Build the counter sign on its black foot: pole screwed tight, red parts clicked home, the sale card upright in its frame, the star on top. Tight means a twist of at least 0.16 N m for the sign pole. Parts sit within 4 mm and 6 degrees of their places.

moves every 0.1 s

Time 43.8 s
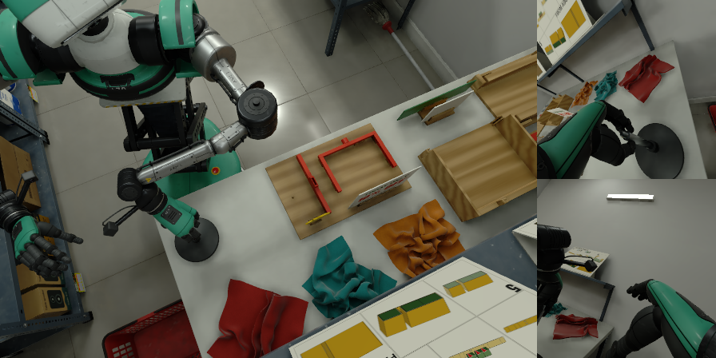C571 R385683269578552466531420448096t515488623i521606624m504606625r487607622l472604602e280672355 L445706284501600500417501555009t514467624i523442624m506443623r490460563l479461557e496655344

L501499499500517500500i500504499r500500497
L502499499500531500500m500502500r500500497l500500498e522495519
L502499499500544500500t501489497r500500497l500500498
L502500499500552500500l500500498
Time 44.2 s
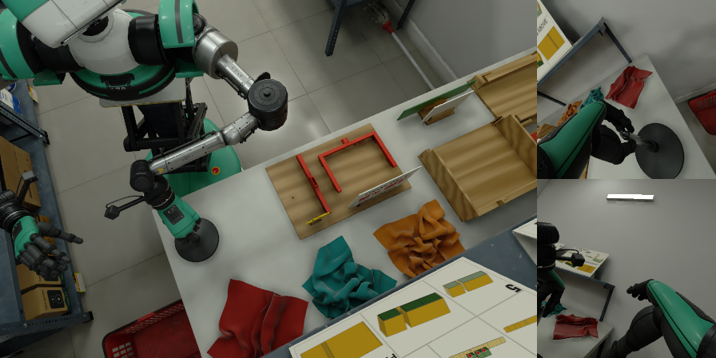C571 R385683269578552466531420448096t515488623i521606624m504606625r487607622l472604602e280672355 L445706284501600500445500583009t516467624i524442624m506444623r490460560l479460554e504654351

L501500499500554500500r500499497l500499498
L501500500500554500500t499489497l500499498e525501534
L501500500500554500500
L501500500500553500500r499499499l500499499
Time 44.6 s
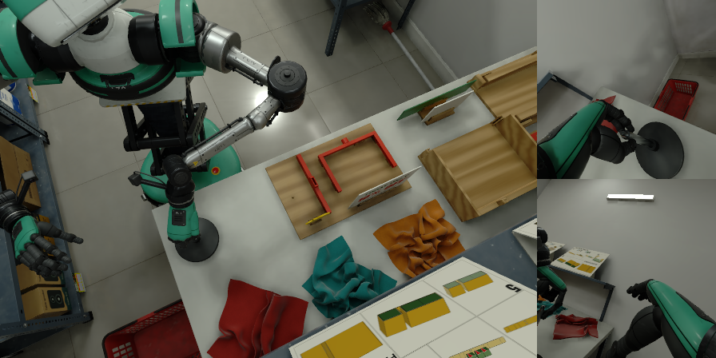C571 R386682269578552466531420448096t515488623i521606624m504606625r487607622l472604602e280671355 L445706284501600501518499598008t516466624i524441625m506444624r490459557l479459552e514655364

L501500499499550501500t498489496i499507498m500503499l500499499
L501500499499548501500r500499499
L501500500500548501500
L500501500500550501500
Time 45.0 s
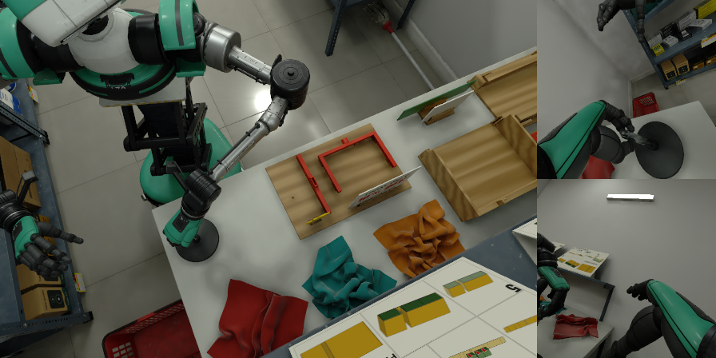C571 R386683269578552466531420448096t515488623i521606624m504606625r487607622l472604602e280671355 L445706284501600500571499571008t516465624i524441625m506443624r490458556l478459551e514657365

L500501500500552501500t498490497m500504498r499499499e484507476
L500501500500553500500
L500501500500554500500
L500501501501554500500
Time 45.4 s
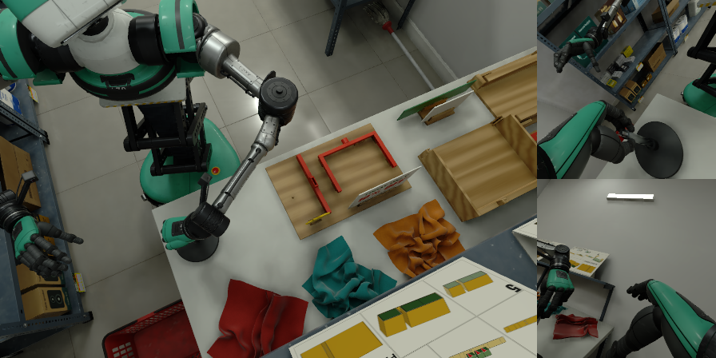C571 R386683269578552466531420448096t515488623i521606624m504606625r487607622l472604602e280671355 L445706283500600499600500496008t515465624i524442625m506443624r490458556l478458551e506660354

L500501501501555500500e459499463
L500501501501552500500
L501500501500543500500
L501500502500530499500
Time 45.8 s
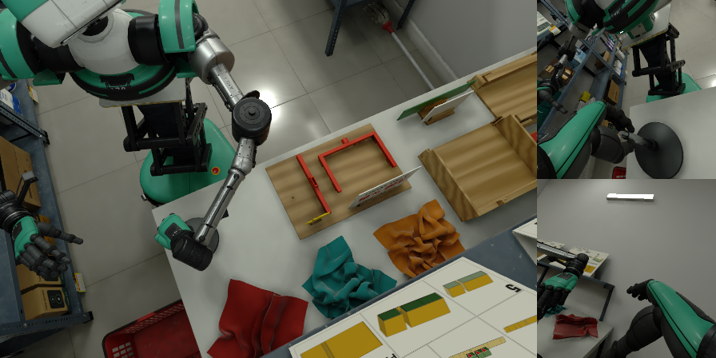C571 R385683269578552466531420448096t515488623i521606624m504606625r487607622l472604602e280671355 L444706283499600500573501432008t514465624i524442625m506443624r489458556l478458551e490660341

L501500502500516499500
hold
hold
L501499501500500500500
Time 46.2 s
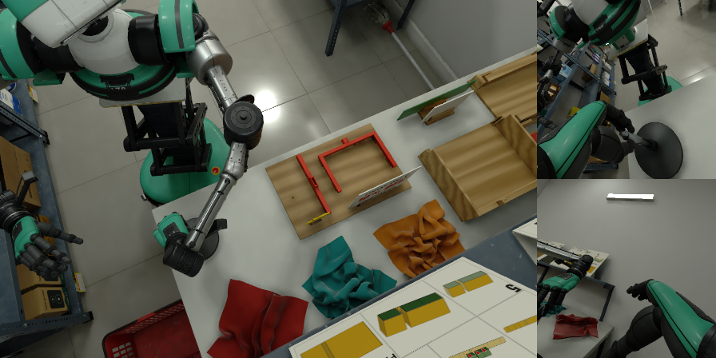C571 R385683269578552466531420448096t515488623i521606624m504606625r487607622l472604602e280671355 L444706284499600500563500422008t513465624i524443625m506443624r489458556l478458551e487660339

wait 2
Lt502490497i498505498m500505498r500499500
hold
L501500501500501500500t501494498i499503499m500503499
L501500501500505500500t500499500i501501500m500501500r500501500
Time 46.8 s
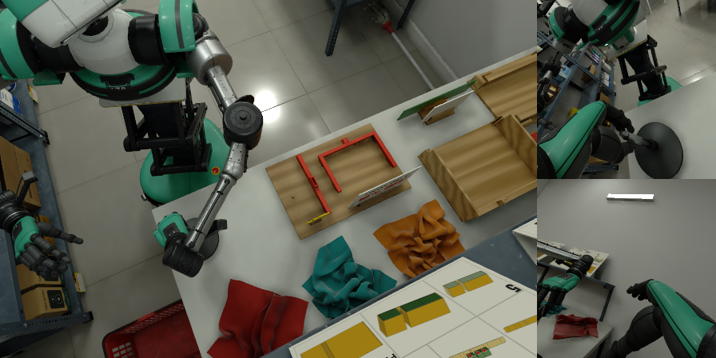C571 R385683269578552466531420448096t515488623i521606624m504606625r487607622l472604602e280671355 L444706284499600500562500421008t514466624i524442625m506443624r490457556l478458551e486660338

L501500501500503500500t500501500i501499500m500499500
L501500501500494499500t500501500i500498500m500498500
L501501500500483500500t500502500i500498500m500497500
L501500500500477500500t500502500i500497500m500497500
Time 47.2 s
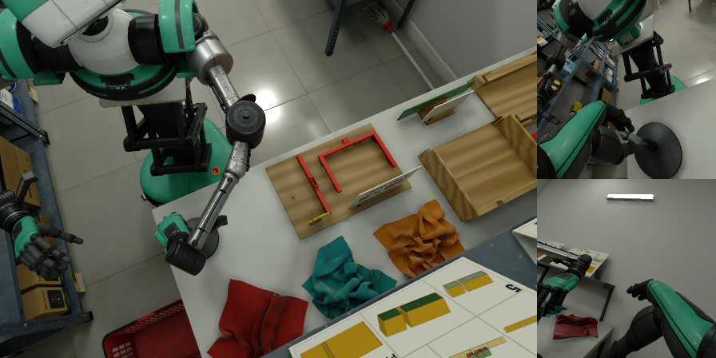C571 R385683269578552466531420448096t515488623i521606624m504606625r487607622l472604602e280671355 L444706284500600500567500426012t513468624i524441625m506441624r490458556l478458551e488660339

L501500500500469501500t501506500i500493500m500492500r500501502l500501502
L500500500499459501500i500493500m500491501r500501506l501502505e535501525
L500499500499451501500m500494501r500501506l500501504
L500498501499448501500t501502500i499497501r500501503
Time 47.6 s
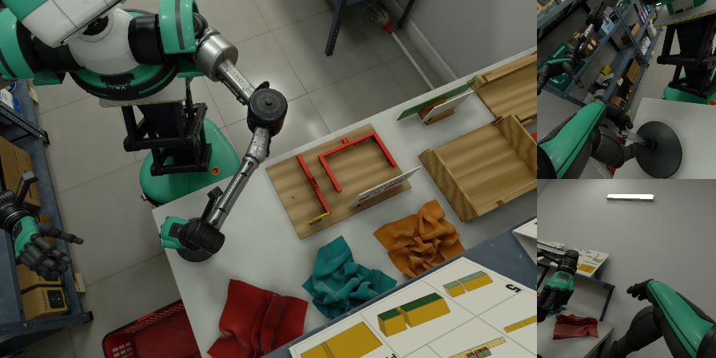C571 R386683269578552466531420448096t515488623i521606624m504606625r487607622l472604602e280671355 L445706283501600500598499481026t514473624i524433625m506432625r490459561l478460555e501661349

L501499501499447501500r500500502l500500502
L500499500499447501500r500500502e530492536
L500499500499448502500r500500502
L499498500499450502500r500500502l500500502
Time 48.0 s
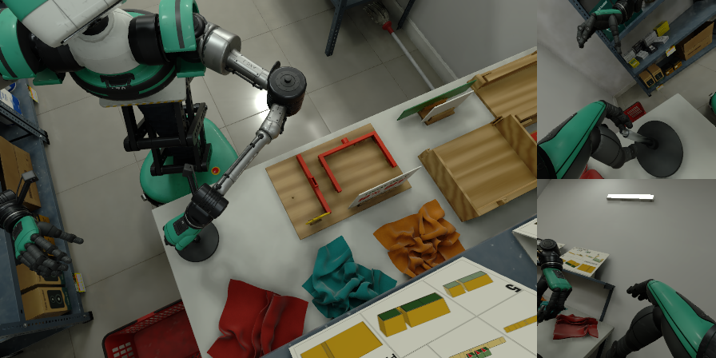C571 R386683269578552466531420448096t515488623i521606624m504606625r487607622l472604602e280671355 L445706283501600500590499545027t515474624i523432626m506432625r490459563l478460557e513659362

L499498501499451501500r500500502
L499498500499452501500r500500502
L499499500499452501500l501500501
L500499500499450501500e495493492
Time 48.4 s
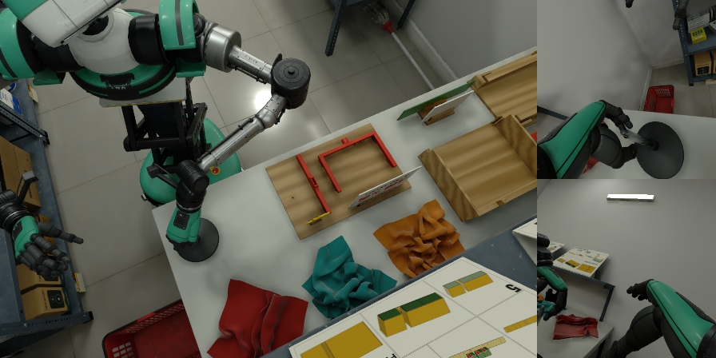C571 R386683269578552466531420448096t515488623i521606624m504606625r487607622l472604602e280671355 L445706284500600501532499595027t515474624i523432626m506432625r490460566l478460559e515657366

R500500500 L499499500499449500500
L499498500499448500500l500501501
L499500500500447500500t500498500i500504499m500502500e475497466
L499499500500447499500t500492500i500506499m500508500
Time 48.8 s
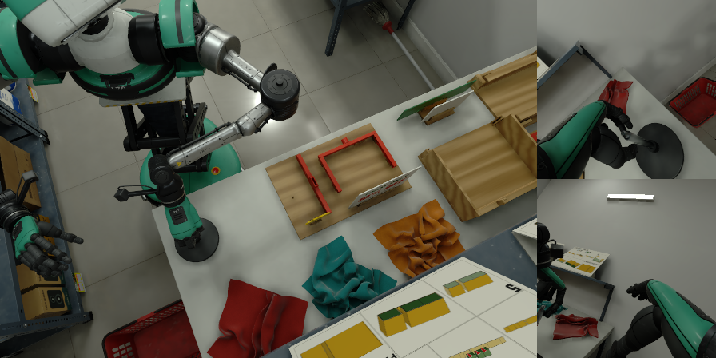C571 R386683269578552466531420448096t515488623i521606624m504606625r487607622l472604602e280671355 L445706284499600500459500591025t515473624i523434625m506433625r490460566l478461560e509655357

L499499500500449499500t500490500i500506500m500510500
L499499501500458499500t500496500m500505500
L500500501501470499500t501502500i500504500m500504500e476500480
L500500501501483499500t502497499i500501500m500501500
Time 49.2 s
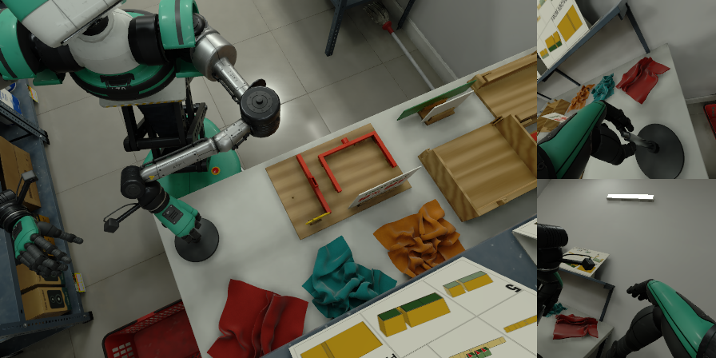C571 R386683269578552466531420448096t515488623i521606624m504606625r487607622l472604602e280672355 L445706284500600500418500557015t514470625i523440625m506441625r490460566l478461560e497655346

Lt502492498i500502499m500503499r500500499l501500499
Lt501487497i500503499m500504498r500500497l501500497
L500499500500502500500t502486496i499504498m500505497
L501499500500511500500t502487496r500500497l501500497
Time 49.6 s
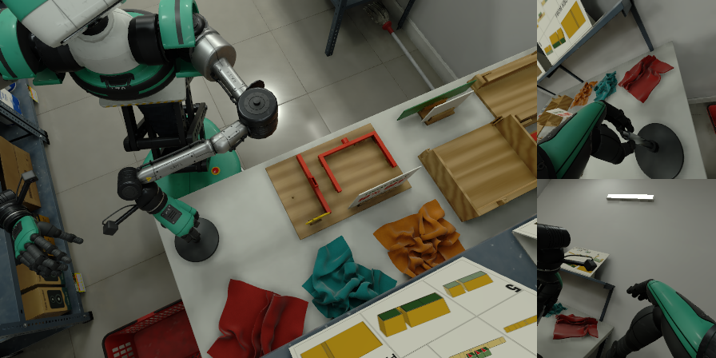C571 R385683269578552466531420448096t515488623i521606624m504606625r487607622l472604602e280671355 L445706284500600500418501557009t515466624i523441625m506444624r490460563l479461557e496655344

L502500499500522500500i499504499m500503499r500500497l501499497
L502499499500536500500
L502499499500548500500r500500497l500500498e531497531
L501500499500553500500t500488496r500499497l500500498
